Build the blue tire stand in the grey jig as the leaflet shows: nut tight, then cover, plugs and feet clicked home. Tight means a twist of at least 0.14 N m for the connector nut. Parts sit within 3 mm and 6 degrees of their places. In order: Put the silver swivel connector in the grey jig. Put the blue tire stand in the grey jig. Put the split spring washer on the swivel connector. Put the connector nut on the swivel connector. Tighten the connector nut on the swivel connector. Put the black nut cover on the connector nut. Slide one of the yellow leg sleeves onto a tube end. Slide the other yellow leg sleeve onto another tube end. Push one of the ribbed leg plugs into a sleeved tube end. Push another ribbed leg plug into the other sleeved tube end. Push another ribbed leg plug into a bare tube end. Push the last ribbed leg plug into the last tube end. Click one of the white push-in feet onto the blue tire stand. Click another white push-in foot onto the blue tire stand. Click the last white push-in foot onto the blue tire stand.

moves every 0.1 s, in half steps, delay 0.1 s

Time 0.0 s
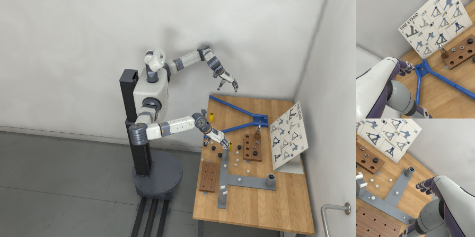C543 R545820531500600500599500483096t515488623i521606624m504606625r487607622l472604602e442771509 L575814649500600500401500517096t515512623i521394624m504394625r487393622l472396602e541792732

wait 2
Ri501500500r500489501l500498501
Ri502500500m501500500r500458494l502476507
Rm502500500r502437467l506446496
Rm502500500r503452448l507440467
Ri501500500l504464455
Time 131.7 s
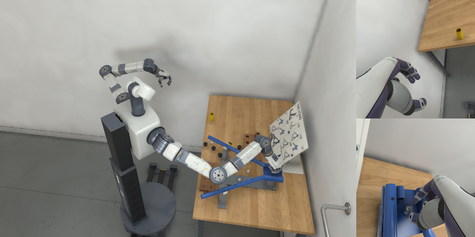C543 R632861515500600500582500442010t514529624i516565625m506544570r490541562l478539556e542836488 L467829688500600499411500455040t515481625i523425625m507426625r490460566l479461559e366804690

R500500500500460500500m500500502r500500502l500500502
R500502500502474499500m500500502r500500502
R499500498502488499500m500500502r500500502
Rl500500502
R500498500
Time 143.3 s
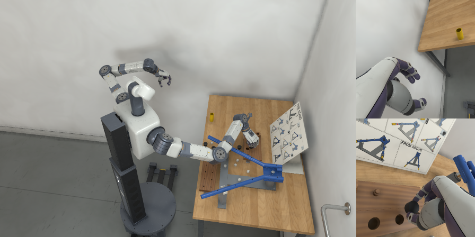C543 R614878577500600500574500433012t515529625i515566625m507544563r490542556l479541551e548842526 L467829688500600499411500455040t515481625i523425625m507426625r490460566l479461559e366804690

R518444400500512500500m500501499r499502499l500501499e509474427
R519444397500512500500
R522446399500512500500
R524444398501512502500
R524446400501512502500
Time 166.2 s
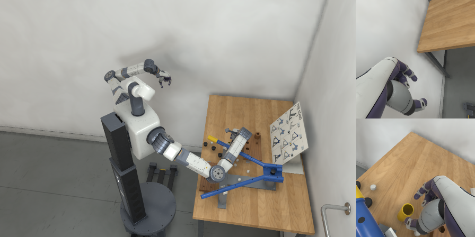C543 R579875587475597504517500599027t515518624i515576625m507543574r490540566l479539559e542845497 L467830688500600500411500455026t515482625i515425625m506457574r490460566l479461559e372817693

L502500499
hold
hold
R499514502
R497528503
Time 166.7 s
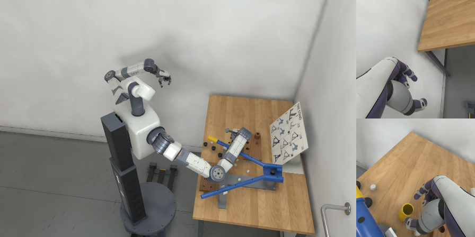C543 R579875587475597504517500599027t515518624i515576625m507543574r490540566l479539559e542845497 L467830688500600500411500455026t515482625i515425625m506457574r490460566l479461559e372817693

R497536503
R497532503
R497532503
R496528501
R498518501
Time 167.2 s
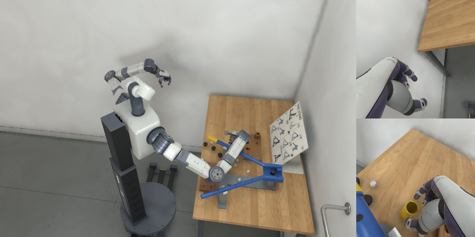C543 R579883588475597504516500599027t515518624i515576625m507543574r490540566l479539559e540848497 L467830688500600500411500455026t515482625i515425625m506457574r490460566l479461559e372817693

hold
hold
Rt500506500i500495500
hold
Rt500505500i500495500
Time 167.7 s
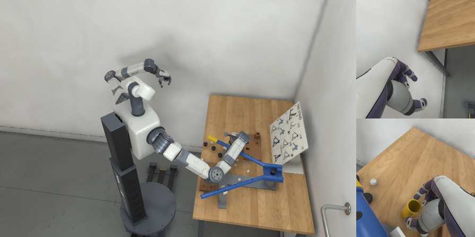C543 R578885588475597504517500599021t515522624i515572625m507543574r490540566l479539559e540849497 L467830688500600500411500455026t515482625i515425625m506457574r490460566l479461559e372817693

Rt500504500i500495500
Rt500504500i500495500
Rt500504500i500495500
Rt500501500i500498500
Rt501505498i501494498m500500499r500500499l500500499
Rt501510497i501490497m500500497r500500497l500500497
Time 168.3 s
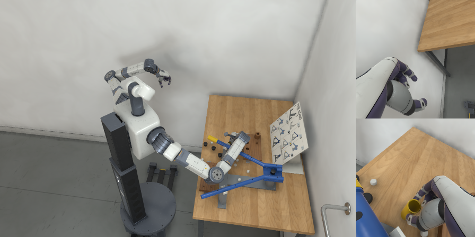C543 R578884588475597504517500599016t515525625i515568626m507543574r490540566l479539559e540849497 L467830688500600500411500455026t515482625i515425625m506457574r490460566l479461559e372817693

Rt501512497i501489497
Rm500500497r500500497l501500497
Rm500500497r500500497
Rm500500497r500500497l501501498
Rm500500497r500500497l500500498
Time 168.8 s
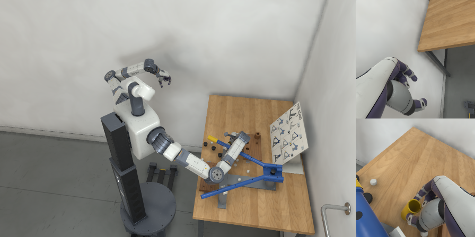C543 R578885588475597504517500599015t515526624i515567625m507544570r490540562l479540555e540849497 L467830688500600500411500455026t515482625i515425625m506457574r490460566l479461559e372817693

hold
Rm500500497r500501497l500500498
R502488499502500499500
R504464501505498496500m500500497l500501498
R513432501510492493500m500501498r500501499
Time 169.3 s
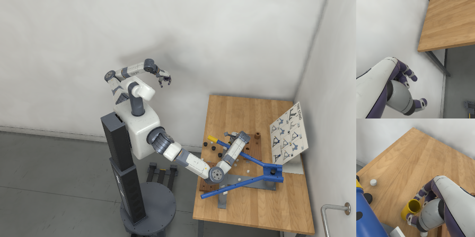C543 R579882588475597506516498599015t515526624i515567625m507544565r490541558l479540552e540848497 L467830688500600500411500455026t515482625i515425625m506457574r490460566l479461559e372817693

R521404500515488487500
R522388490519484484500
R516382475522482481500t500511498m500501499r499501499l500501499
R503390451526480480500e497466451
R487404431528480480500
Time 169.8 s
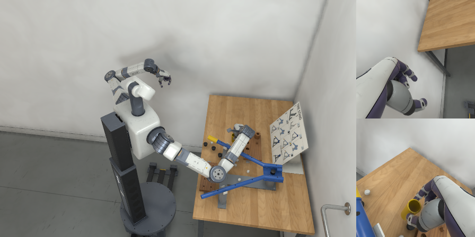C543 R583857584487597519502481598015t514526624i515567625m507545563r490542556l478542551e542841493 L467830688500600500411500455026t515482625i515425625m506457574r490460566l479461559e372817693

R473424410530480479500
R462444399530480479500
R458466402528482480500e431464384
R460480416526486482500e430460397
R462488430523488485500e437488428
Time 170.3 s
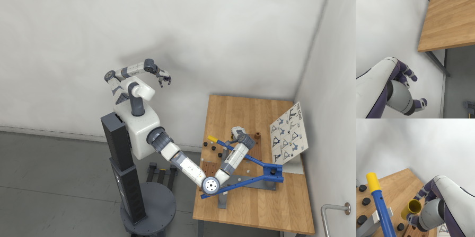C543 R575843563500591541482460590015t514526624i515567625m507545563r490542556l478542550e529833467 L467830688500600500410500455026t515482625i515425625m506457574r490460566l479461559e372817693

R463494433522488488500e434534456
R461498426525488485500
R457500419527490484500
R452504408530492481500
R446506403531492479500
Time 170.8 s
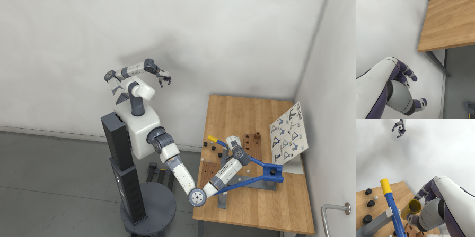C543 R566841545508580560468445577015t514526624i515567625m507545563r490542556l478542550e510849460 L467830688500600500411500455026t515482625i515425625m506457574r490460566l479461559e372817693

R446510401533494478500
R444512401535496478500e402580521
R444516403534500480500e405568524
R442518402533504478500e409560529
R439518401533506478500e413556537
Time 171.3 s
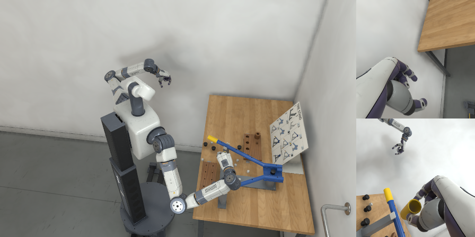C543 R553843521521556580455433559015t514526624i515567625m507545563r490542556l478542550e486868466 L467830688500600500411500455026t515482625i515425625m506457574r490460566l479461559e372817693

R437520401533510478500e416548540
R435522402531514479500e418540541
R433524400530518479500e422534540
R431526401528522480500e425526537
R429526399524526481500
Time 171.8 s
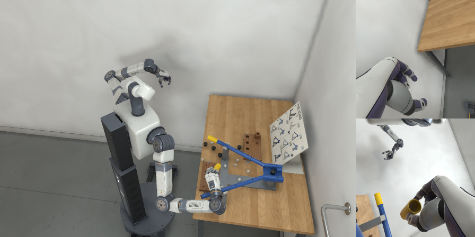C543 R538846497541529587449429548015t514526624i515567625m507545563r490542556l478542550e467877474 L467830688500600500411500455026t515482625i515425625m506457574r490460566l479461559e372817693

R427526400519530484500
R427528402515532486500
R426530404509534487500e443500518
R426530406501534489500e444492507
R425530409495532491500e430472488
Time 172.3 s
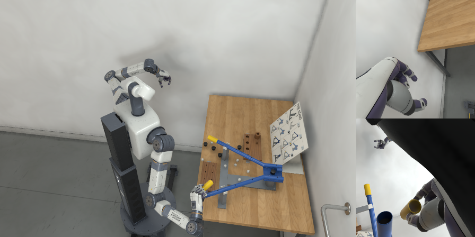C543 R521851472566513574453430554015t514526624i515567625m507545563r490542556l478542550e452878480 L467830688500600500411500455026t515482625i515425625m506457574r490460566l479461559e372817693

R424530411492530492500e409448471
R419532417488528493500e391422460
R418536427484528494500e389408460
R426536456482522497500e410424481
R442536491483516498500e432456509
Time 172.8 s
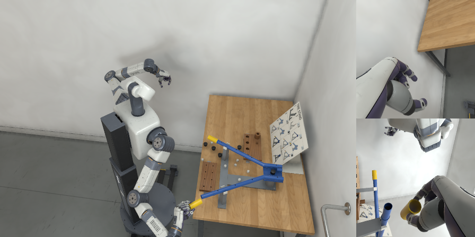C543 R502859453582515555464440571015t514526624i515567625m507545563r490542556l478542550e428861472 L467830688500600500411500455026t515482625i515425625m506457574r490460566l479461559e372817693

R471534539481512499500e451500547
R498528575479512500500e457522570
R521518581481510499500e466520563
R530510564485508500500e478506539
R527504536492504500500e490502517
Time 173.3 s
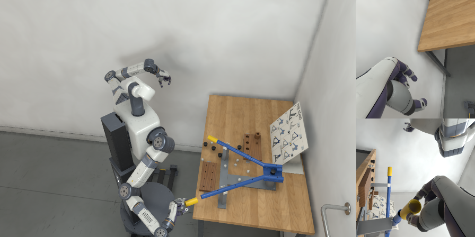C543 R502865466587522544471452583015t514526624i515567625m507545563r490542556l478542550e418862484 L467830688500600500411500455026t515482625i515425625m506457574r490460566l479461559e372817693

Re498502507
hold
R500500500
hold
R505502505501502496500
R517504508502506493500
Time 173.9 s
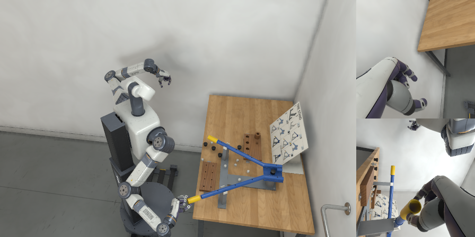C543 R504865468587523543471453583015t514526624i515567625m507545563r490542556l478542550e418863485 L467830688500600500411500455026t515482625i515425625m506457574r490460566l479461559e372817693

R524504510502506493500
R524502510
R516500506
hold
hold
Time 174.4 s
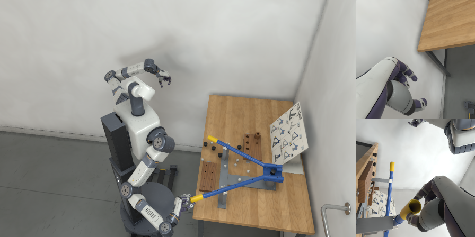C543 R508866470589519540472453584015t514526624i515567625m507545563r490542556l478542550e420866487 L467830688500600500411500455026t515482625i515425625m506457574r490460566l479461559e372817693

hold
R519500507
R539500514t502511497r500501500e515508494
R553500519e522512490
R555500518e524514489
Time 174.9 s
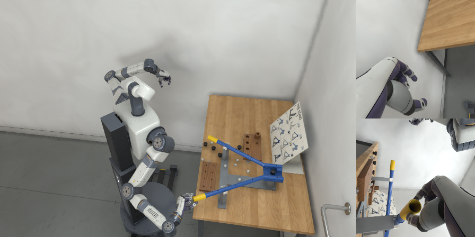C543 R514866472589519541472453584015t515526624i515567625m507545563r490543556l478542550e423867486 L467830688500600500411500455026t515482625i515425625m506457574r490460566l479461559e372817693

R552500517e527516493
R548500516e527514493
R530500510e517508495
R514500505e506504498
hold
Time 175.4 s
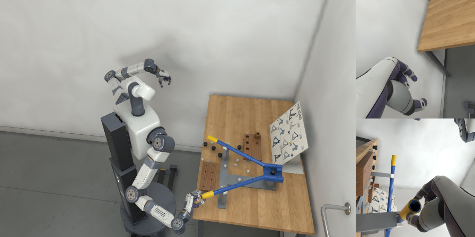C543 R523866475589519541472453584015t515526624i515567625m507545563r490543556l478542550e428870484 L467830688500600500411500455026t515482625i515425625m506457574r490460566l479461559e372817693

hold
Rt500506499i501495499
Rt499500500i500500501
Rt500498500i500502500
Rt500496500i500504500
Rt500494500i500507499m500499503r500499502l500499501
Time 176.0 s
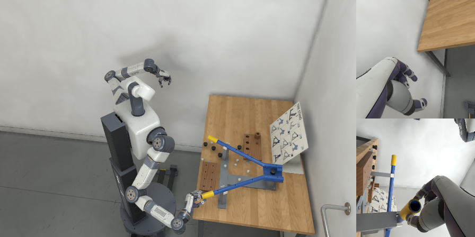C543 R523866475589519540472453584018t515524624i515569625m507545563r490543556l478542550e428870484 L467830688500600500411500455026t515482625i515425625m506457574r490460566l479461559e372817693

Ri500506500m500499506r500500504l501498505
Rr500499503l500499504
Rm499500506r500497504l501498504
Rm499499505r500498504l501499504
Rm500499505r500498504l501499504
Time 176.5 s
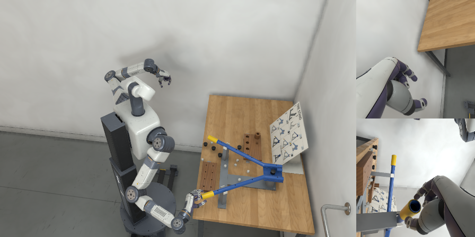C543 R523866475589519540472453584026t515519624i515575625m506544571r490540561l478539556e428870484 L467830688500600500411500455026t515482625i515425625m506457574r490460566l479461559e372817693

Rm500500502r500500502
Rm500500501r500500502
Rl500500501
R496498499 L503502497t499499499
R479492493 L517514479
R462482483 L533528455498502499500
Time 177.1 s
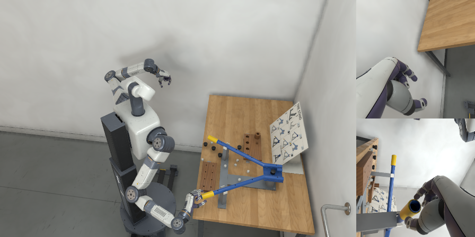C543 R523866475589519541472453584026t515518624i515575625m506543574r490540565l479539560e427869484 L468830687500600500411500455025t515481624i515425625m506457574r490460566l479461559e374819693

R465472479 L552542434496502499500
R484464481 L563550420495502497500
R528458490e514490469 L569554412493502498500
R571454501502498499500e550510463 L569554412493504498500
R601454513505490503500e587522453 L571554410493504498500
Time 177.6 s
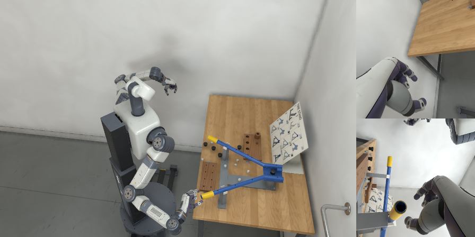C543 R521857471589519541472453584026t515518624i515575625m506543574r490540565l479539560e428867480 L481841670501600496410499457025t515481624i515425625m506457574r490460566l479461559e396833696

R613460525508480508500 L571554412493504496500
R617466532510472514500 L571554412493504496500
R615472539507468519500e616480424 L567554413493502496500
R609474542502466522500e618464424 L567554411491502496500
R604476546494468524500e617452428 L569554410491504496500
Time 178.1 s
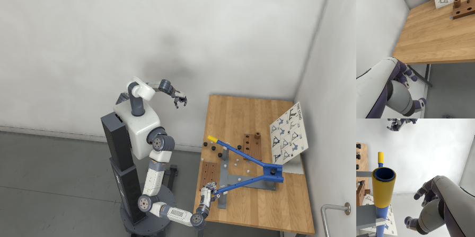C543 R548849479577525559461445574026t515518624i515575625m506543574r490540565l479539560e456866463 L499854648504599490409499459025t515481624i515425625m506457574r490460566l479461559e419847689

R596478548487472527500e613444437 L571552410491504496500
R590480548481476528500e608438447 L571548412493504496500
R584480547477482529500e604430455 L571546410493504496500
R580480548475486530500e598424463 L572544409492504494500
R574482550471494531500e588422472 L571544410493504496500
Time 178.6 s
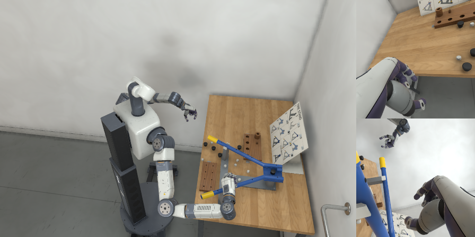C543 R570845491554549569458445572026t515518624i515575625m506543574r490540565l479539560e483850451 L516866626506598482407499463025t515481624i515425625m506457574r490460566l479461559e438857676

R570482551469498529500e581420479 L569546410493502496500
R565482555469504529500e575420485 L569550412493502496500
R561484556470510527500e570422491 L564554418495502495500
R557484557470514527500e566426498 L552556434495502497500
R553484558472516526500e564428505 L533552455
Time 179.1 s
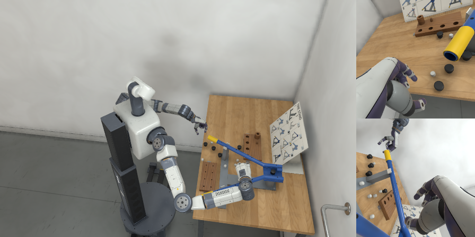C543 R586842504538576552472456585026t515518624i515575625m506543574r490540565l479539560e502830448 L533878605508597477406499465025t515481624i515425625m506457574r490460566l479461559e451863661

R550482561472520524500e563428511 L517534479498500499500
R543482567473524524500e558430515
R534482571475526522500
R523484575477530521500
R506484575480532518500
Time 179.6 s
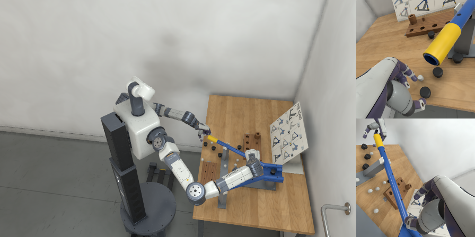C543 R596838519527592527496473596026t515518624i515575625m506543574r490540565l479539560e516814452 L536884601508597476406500465025t515481624i515425625m506457574r490460566l479461559e451864658

R490482577482534517500
R473482574486536516500
R460482571486538518500
R447484564488540518500
R440486562492540517500
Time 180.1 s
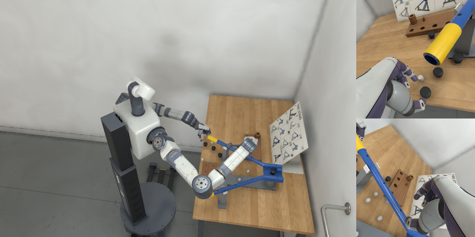C543 R591834536517598506528489595026t515518624i515575625m506543574r490540565l479539560e521808455 L536884601509597476406500465025t515481624i515425625m506457574r490460566l479461559e451864658

R433488558495540514500
R426488556497540513500
R417486554500542515500
R412486556502542514500
R415488553503536512500
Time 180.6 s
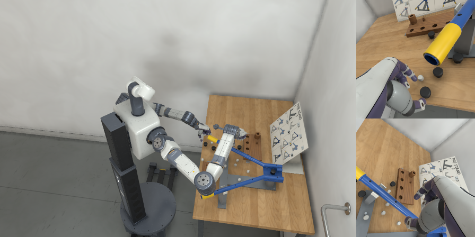C543 R572831549506600499559497581026t515518624i515575625m506543574r490540565l479539560e524804457 L536884601509597476406500465025t515481624i515425625m506457574r490460566l479461559e451864658

R422490547503530510500
R450494528502518508500
hold
hold
hold
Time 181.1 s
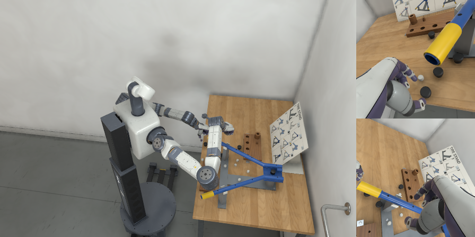C543 R559830557501600500572500569026t515518624i515575625m506543574r490540565l479539560e527799460 L536884601509597476406500465025t515481624i515425625m506457574r490460566l479461559e451864658

hold
L501514498
L503526495
R500500500 L502534493
L503532495
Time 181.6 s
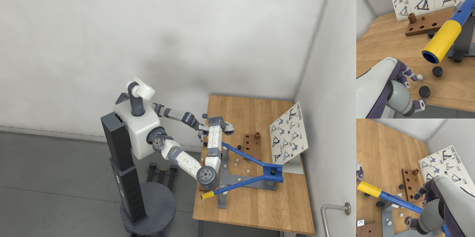C543 R559830557500600500572500569026t515518624i515575625m506543574r490540565l479539560e527799460 L537887600508597476406500465025t515481624i515425625m506457574r490460566l479461559e450866657

L501532496
L501528496
L501518498
hold
hold
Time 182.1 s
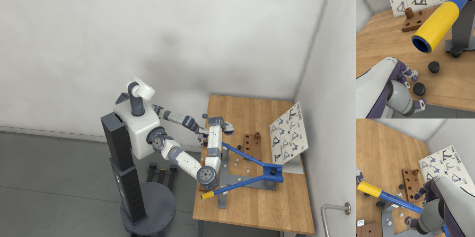C543 R559830557500600500572500569026t515518624i515575625m506543574r490540565l479539560e527799460 L537893599508597476406500465025t515481624i515425625m506457574r490460566l479461559e449868656

Lt500496500i500505500
hold
Li500505500
Lt500497500i500505500
Li500505500
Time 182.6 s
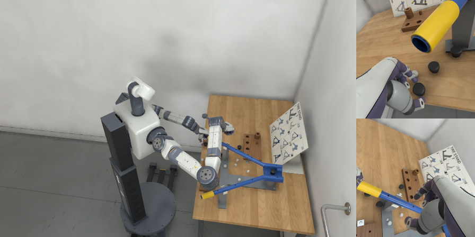C543 R559830557500600500572500570026t515518624i515575625m506543574r490540565l479539560e527799460 L537893599509597476406500465018t515477624i515431625m506457574r490460566l479461559e449868656

Lt500497500i500505500
Lt500497500i500505500
Lt500497500i500503500
Li501505499r500500499
Lt501492498i502509497m500500498r500500497l500499498
Lt501488497i502513496m500500497l501500497
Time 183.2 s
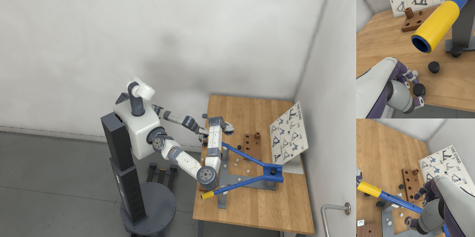C543 R559830557500600500572500570026t515518624i515575625m506543574r490540565l479539560e527799460 L537893599509597476406500465014t515475624i515435626m506457574r490460566l479461559e449868656

Lm500500497r500500497l501499497
Lt501487497m500500497r500500497l501499498
Lm500500497r500500497l501500498
Lm500500497r500500497l500500498
hold
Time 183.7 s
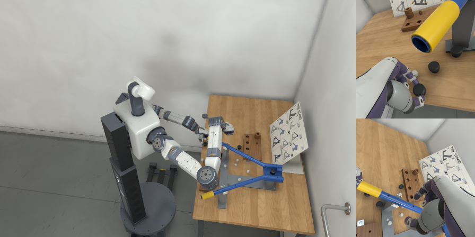C543 R559830557500600500572500570026t515518624i515575625m506543574r490540565l479539560e527799460 L537893599509597476406500465013t515475624i515436625m507457569r490460561l479460555e449868656

L498492501497500497500m500500497r500499497l500500498
L497478503489500491500
L498470507481500484500m500500497r500499498l500499498
L496468507473502478500e456512527
L496472509472502475500e445516526
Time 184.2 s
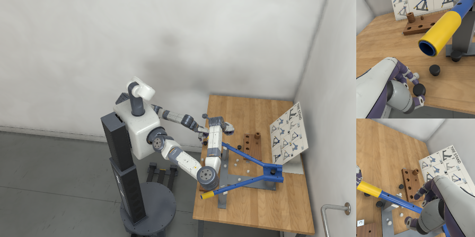C543 R559830557500600500572500570026t515518624i515575625m506543574r490540565l479539560e527799460 L537889600515593468406503465013t515475624i515436625m507457565r490459557l478459552e443869659

L494476510471502471500t502487497m500499499r500499499l500499499e439518521
L496478507471500471500
L496480507471500471500
L495480505471500471500
L495482504473500470500
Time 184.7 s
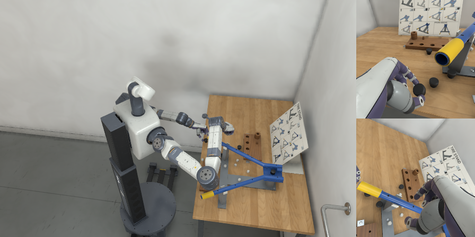C543 R559830557500600500572500570026t515518624i515575625m506543574r490540565l479539560e527800460 L537882601536577447408517464013t515475624i515436625m507456563r490458556l478458551e429874662

L494482502473500468500
L494484500474500468500
L491486498474500468500
L491486496474500468500
L491484496474498468500
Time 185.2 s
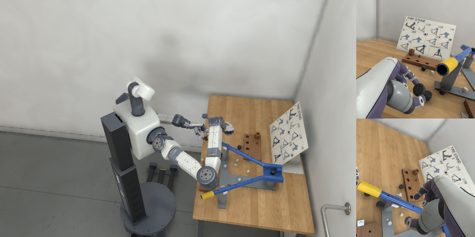C543 R559830557500600500572500570026t515518624i515575625m506543574r490540565l479539560e527800460 L536877600553552433415533459013t515474624i515436625m507456563r490458556l478458551e416881657

L488484495476498467500
L488484495476498467500
L487486497476496467500
L485486498476496467500
L483484498476496467500
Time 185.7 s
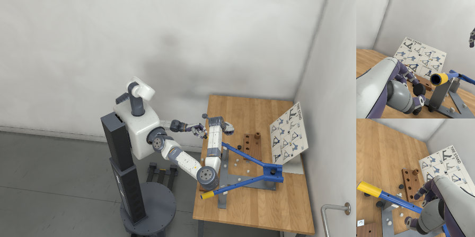C543 R559830557500600500572500570026t515518624i515575625m506543574r490540565l479539560e527800460 L533872599564521426427545449013t515474624i515436625m507456563r490458556l478458551e407887644

L483482498476496467500
L484482496476496467500
L493484490477494469500
L512490482477494469500
L519496480483496476500
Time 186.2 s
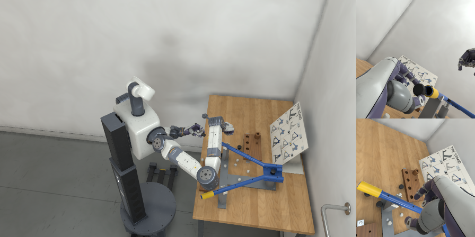C543 R559830557500600500572500570026t515518624i515575625m506543574r490540565l479539560e527800460 L530867598568492427441552439013t515474624i515436625m507456563r490458556l478458551e404890634

L515500486490498486500
hold
hold
hold
L508500492501498502500t501485496i502514496r500499500
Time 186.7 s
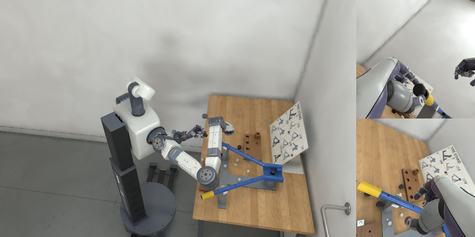C543 R559830557500600500572500570026t515518624i515575625m506543574r490540565l479539560e527799460 L533866596568479430448553433013t515474624i515436625m507456563r490458556l478458551e409891626

L519500484t502481495i503518494
L522500481t502480495m500499499e518502476
L517500487i503519494e516500483
L510502493
hold
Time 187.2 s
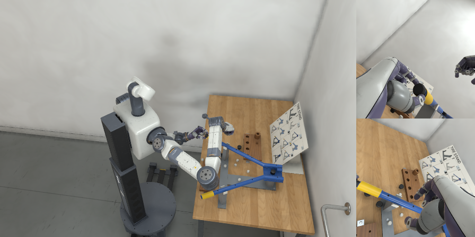C543 R559830557500600500572500569026t515518624i515575625m506543574r490540565l479539560e527799460 L536866593569479431448553433013t515473624i515436625m507455562r490457556l478458551e412891622

L500500500
hold
hold
L507500494t503470489i505530487m500500501
L513500488t505460482i508539479
